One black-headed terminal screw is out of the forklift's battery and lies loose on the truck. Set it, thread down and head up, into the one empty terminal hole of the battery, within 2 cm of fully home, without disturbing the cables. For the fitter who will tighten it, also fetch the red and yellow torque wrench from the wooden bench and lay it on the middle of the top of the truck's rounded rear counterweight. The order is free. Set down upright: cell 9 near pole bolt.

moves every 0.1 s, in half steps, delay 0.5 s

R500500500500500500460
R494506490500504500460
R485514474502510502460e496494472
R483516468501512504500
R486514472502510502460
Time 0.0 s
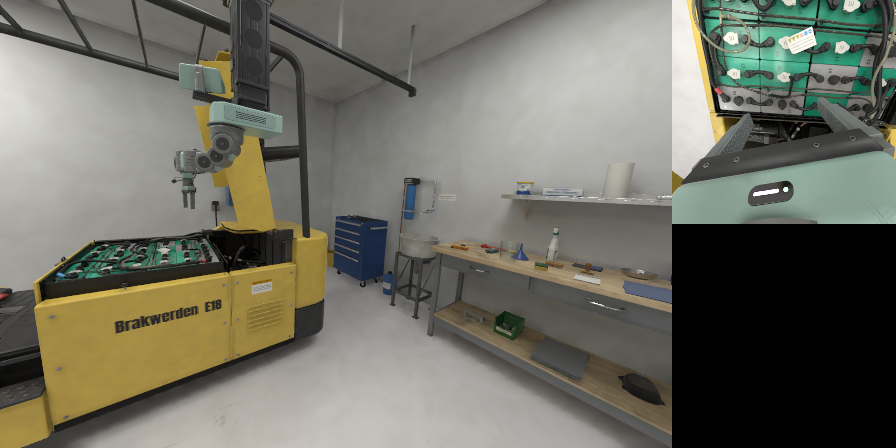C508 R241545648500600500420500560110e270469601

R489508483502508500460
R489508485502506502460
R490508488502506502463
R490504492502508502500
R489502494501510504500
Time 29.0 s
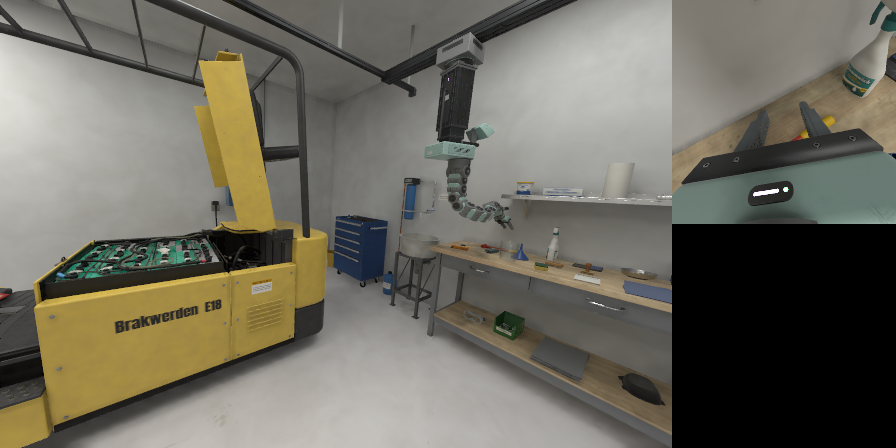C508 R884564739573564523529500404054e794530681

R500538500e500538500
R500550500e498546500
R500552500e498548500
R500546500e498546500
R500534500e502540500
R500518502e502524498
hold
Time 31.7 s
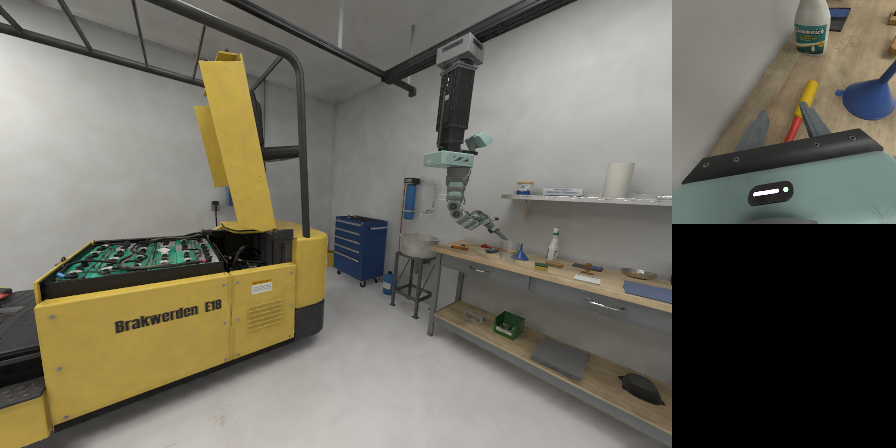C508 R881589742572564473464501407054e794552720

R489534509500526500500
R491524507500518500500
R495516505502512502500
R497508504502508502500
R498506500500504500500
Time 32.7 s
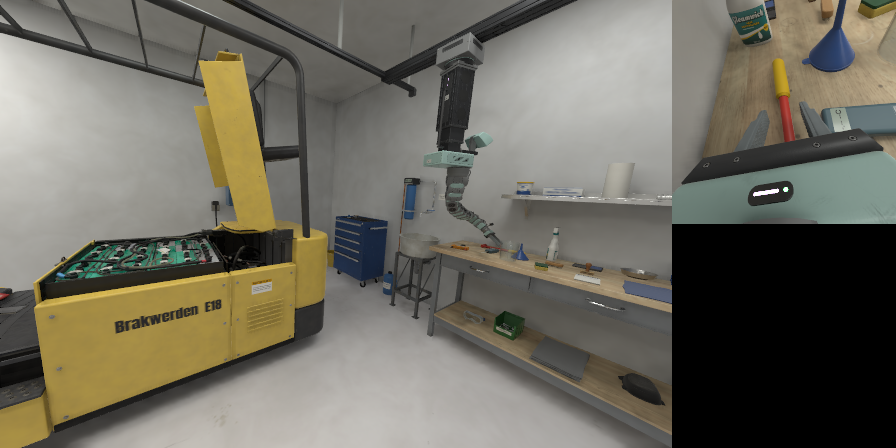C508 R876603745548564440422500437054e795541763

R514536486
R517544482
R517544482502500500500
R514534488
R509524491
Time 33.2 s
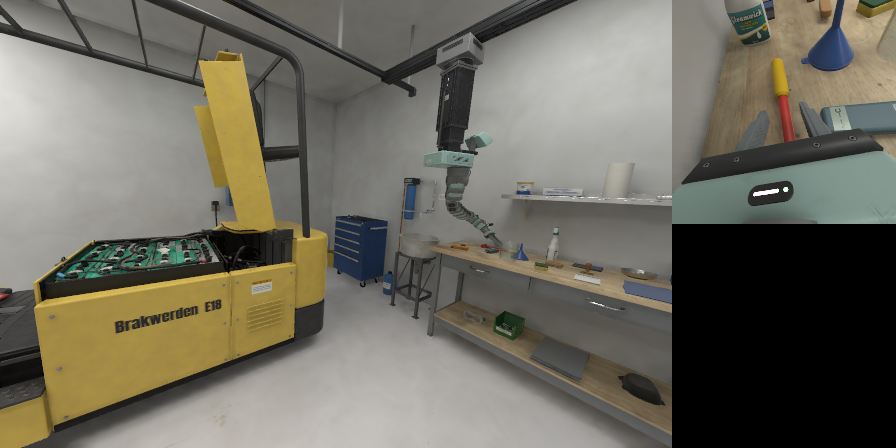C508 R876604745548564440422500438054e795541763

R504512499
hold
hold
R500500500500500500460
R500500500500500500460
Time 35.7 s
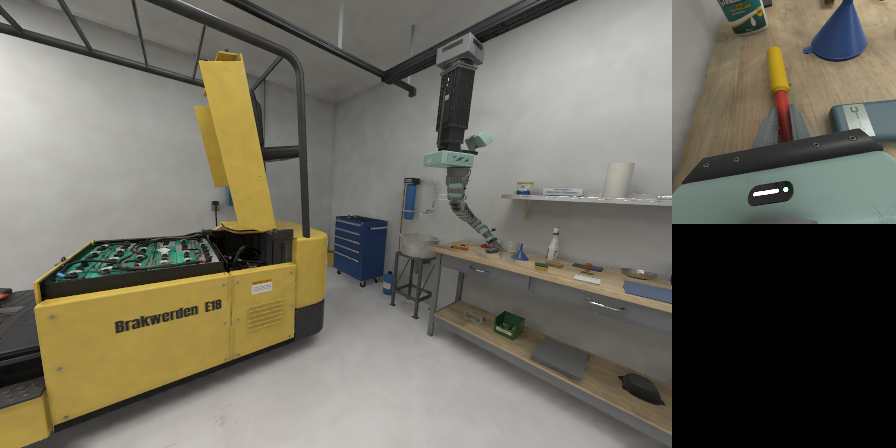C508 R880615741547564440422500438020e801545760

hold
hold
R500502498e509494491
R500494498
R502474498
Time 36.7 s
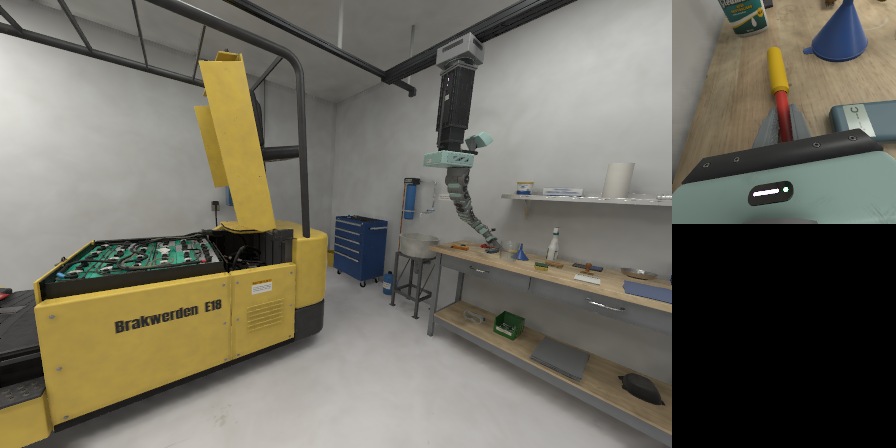C508 R880615740548564440422500437020e802547757

R483454494496466499500
R480450497496466497500
R478450497498466498500e434514479
R478450497498466498500e440506482
R479452493498468498500e446504479
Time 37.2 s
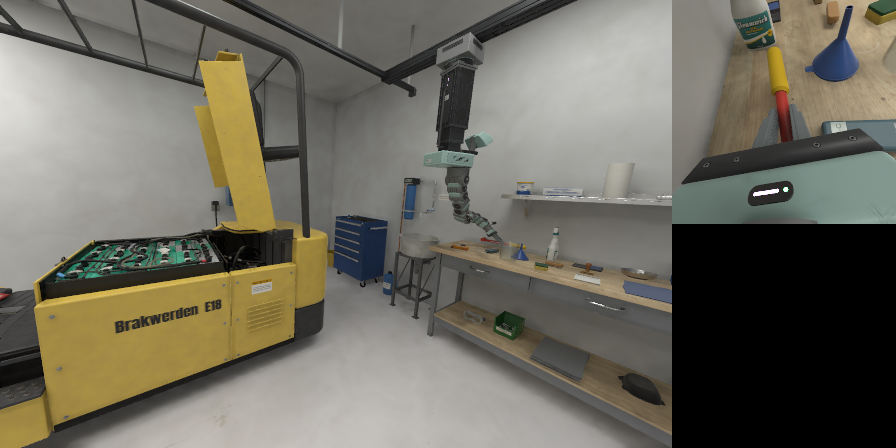C508 R879598741552566446427501431020e792550754

R478450497498468498500e455500478
R480452497498468498500e460496479
R482454498498470498500
R486466500498478498500
R492474503498486498500
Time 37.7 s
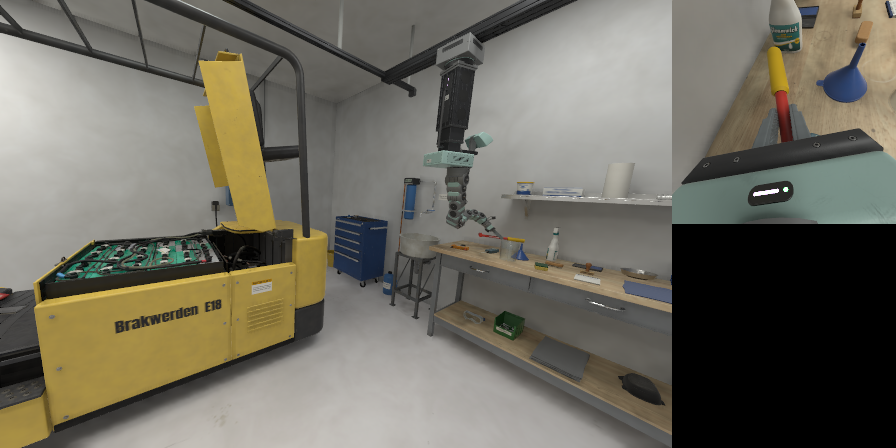C508 R873586739567566466454501411020e774556747

R499484504500492498500
hold
hold
hold
R500496502
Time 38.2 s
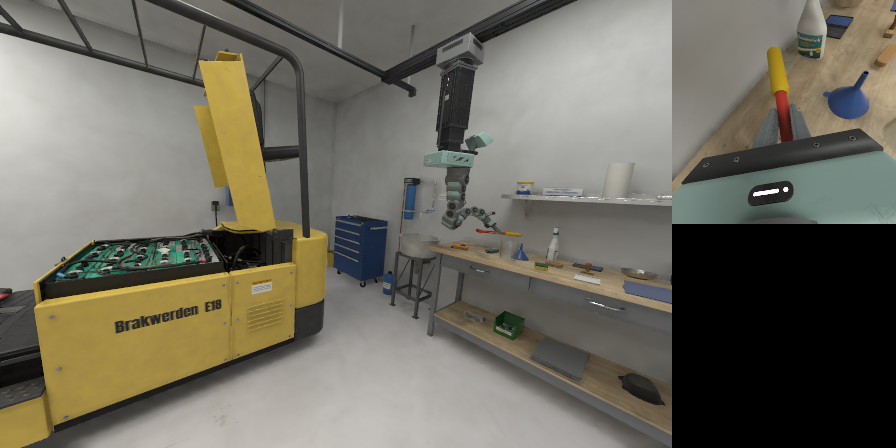C508 R866576738575565486481500402020e764555741

hold
B498502504
B495506512
B490511522
B485516532
B481521541
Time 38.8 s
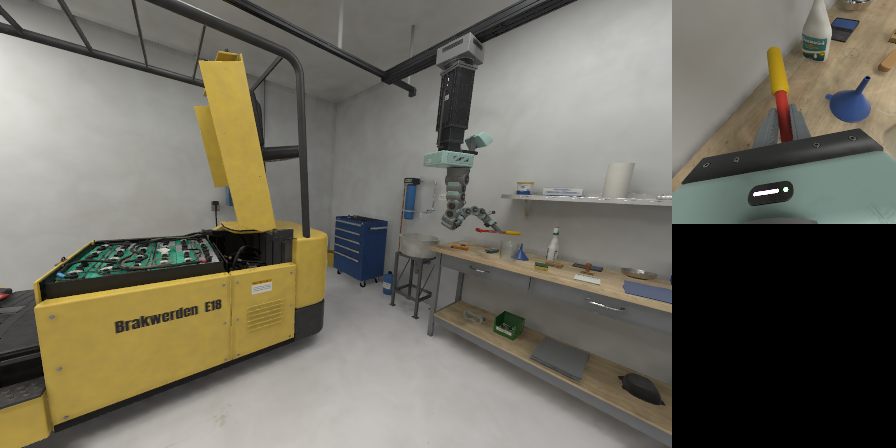C508 R866574738575565488485500401020e764555740

B478525549
B474528557
B471531563
B468533569
B466535573
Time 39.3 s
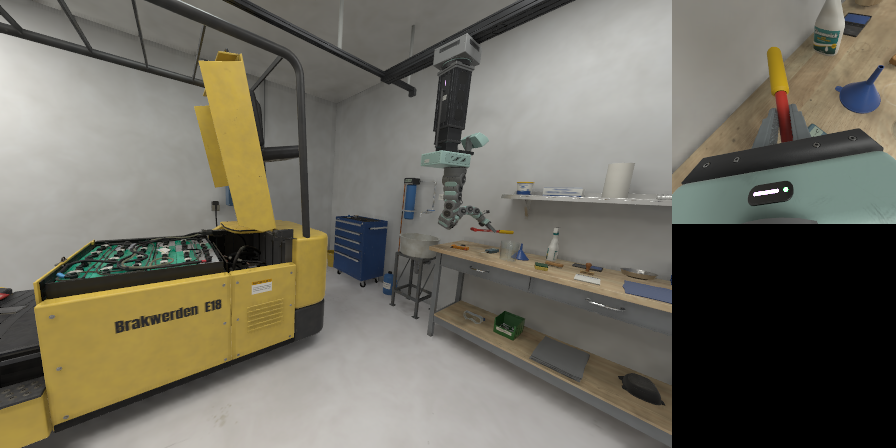C508 R857574751576565493491500400020e755555746

B464537576
B463538578
B463538579
B464537579
B465537577
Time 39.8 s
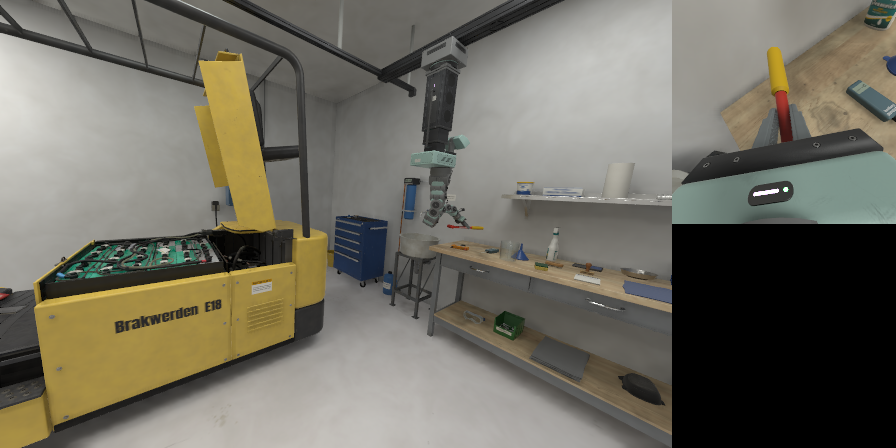C508 R819574794576565510513500401020e720555766

B466535573
B468533569
B470531563
B474528557
B478524549
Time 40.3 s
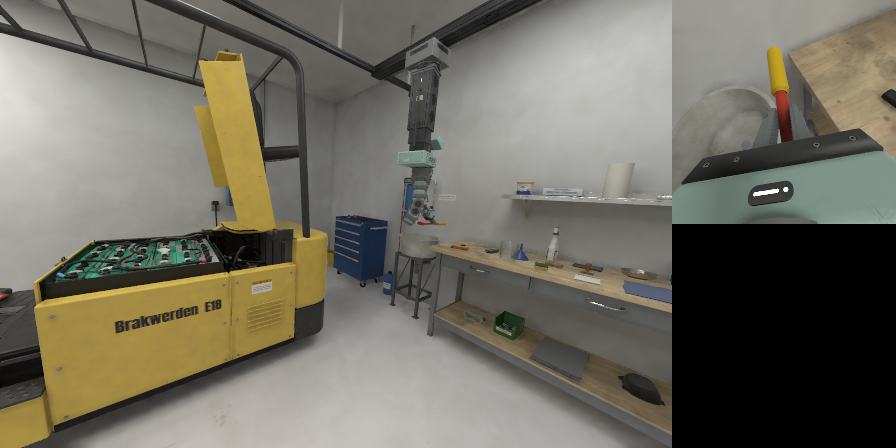C508 R754574835569565532542500409020e668555779

B482520541
B486516532
B490512523
B494507513
B498502505
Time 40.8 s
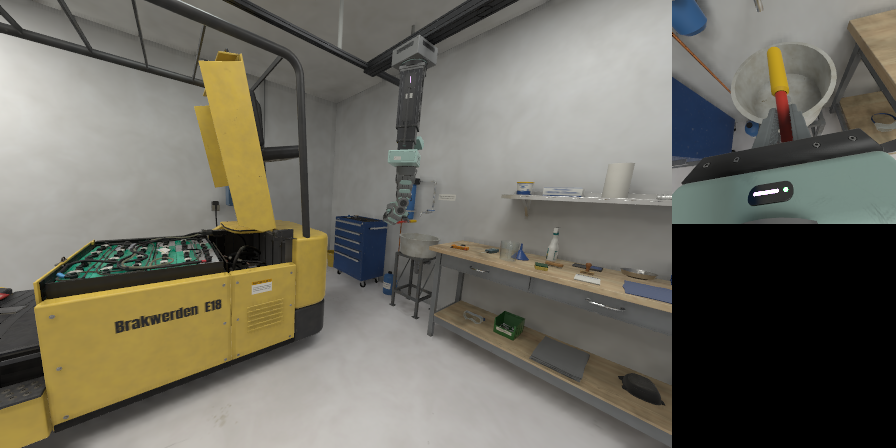C508 R691574853559565549564500423020e622555777

B500501506
B499503513
B498506523
B497508531
B496510539
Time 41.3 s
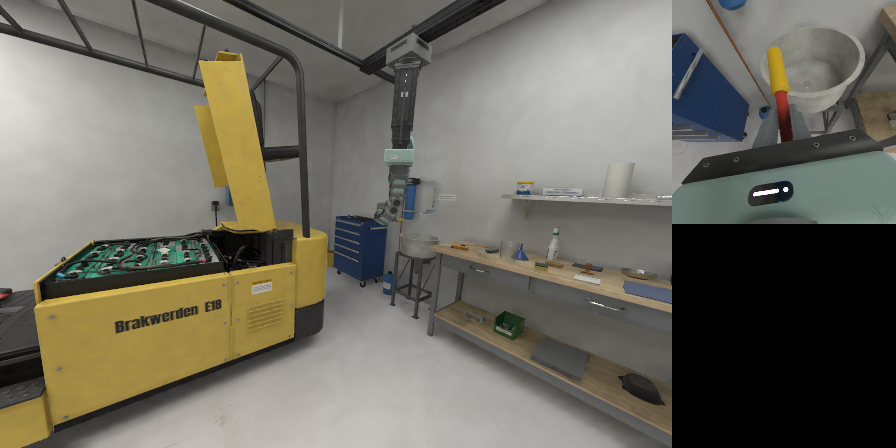C508 R663574855553565555572500431020e603555773

B495511546
R498496501 B495513553
B494514559
B493515564
B493516569
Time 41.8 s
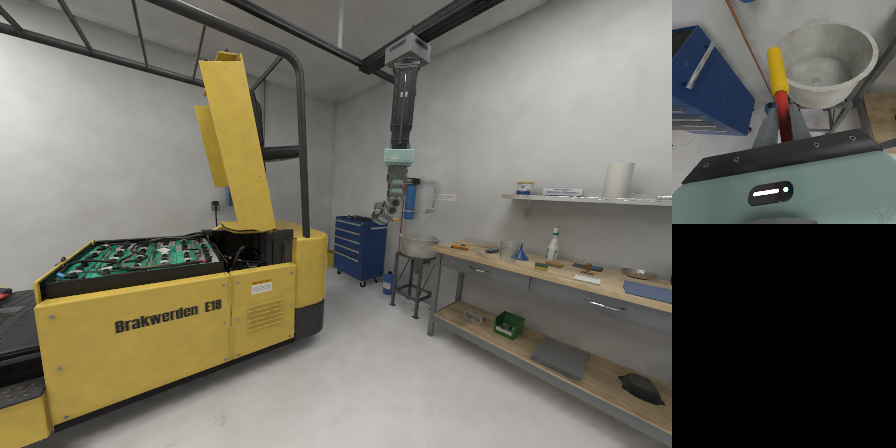C508 R650574858549565559577500436020e595555771

B493517573
B492518576
B491519579
B491519581
B492519581
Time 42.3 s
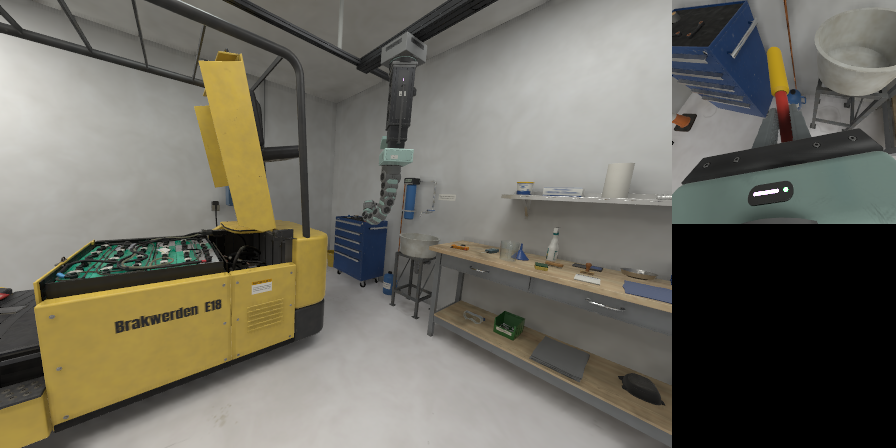C508 R607574861536565567588500453020e571555764

B492519580
B492519579
B492519577
B492518575
B492517571
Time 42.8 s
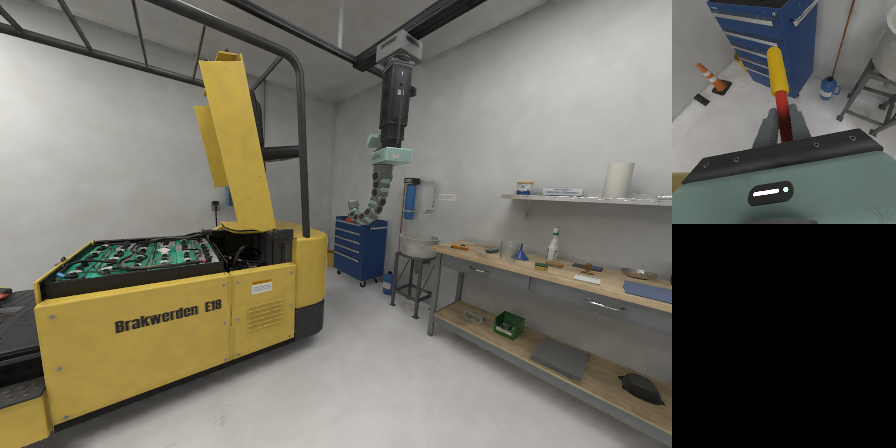C508 R546574848514565575598500481020e541555746

B493515566
B494514561
B495513555
B495512549
B496510542
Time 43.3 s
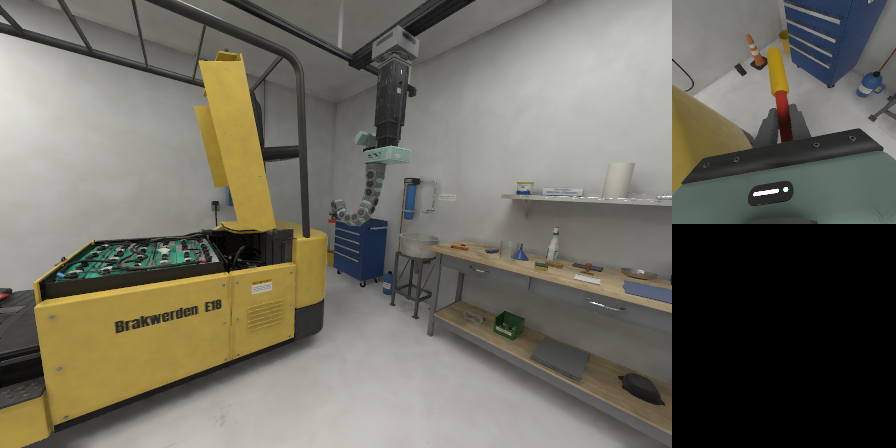C508 R491574819491565576599500511020e516555719

B497508534
B497507526
B498505518
B499502510
hold
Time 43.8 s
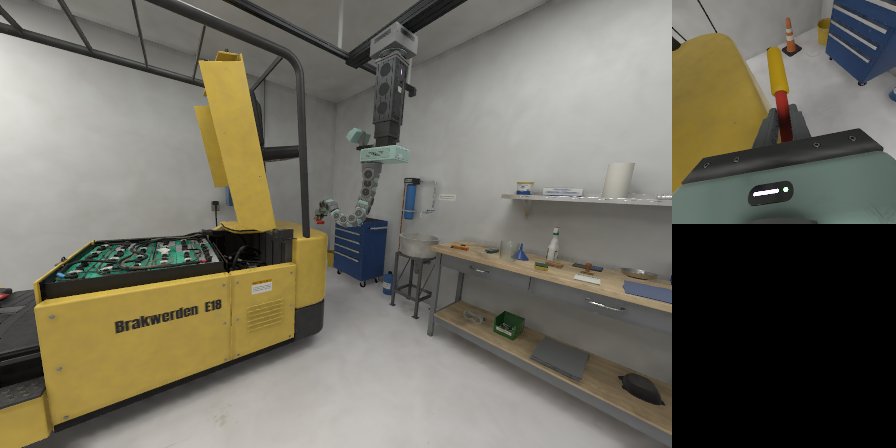C508 R457574786474565572594500533020e504555695

hold
hold
hold
R480498504500494500500
R458502508500488500500
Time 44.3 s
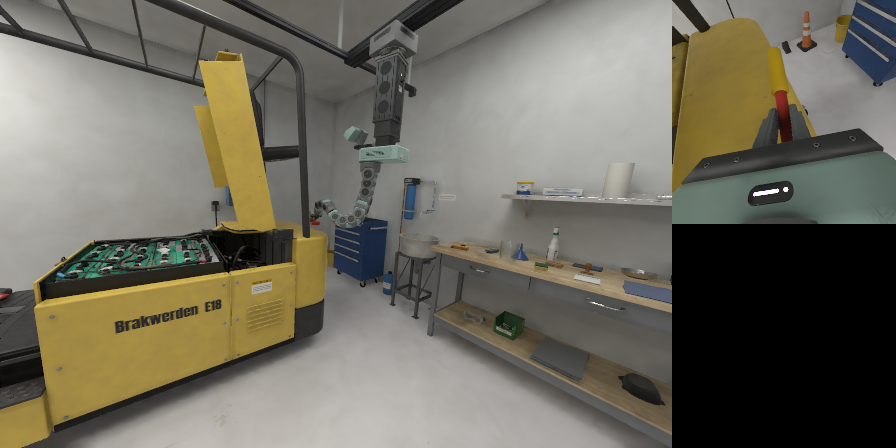C508 R446574771468565569591500542020e501555684

R432502514502482501500
R416504517502476501500
R406506519500472500500
R401508519500470500500
R398506520499470502500
